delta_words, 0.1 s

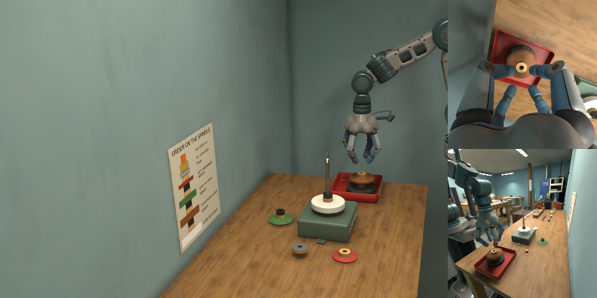R 426 587 1556, -2 100 0, -74 -1 -68, 44, tips 0 -31 158, 31 0 158, 0 31 157, -31 0 157. Base. Camera 724, -3 32 95, 100 8 0

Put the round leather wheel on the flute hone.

R right 2 down 8 away 4 cw 1 tipright 1 open 1t500500500i500500500m500500500r500500500 B500500500
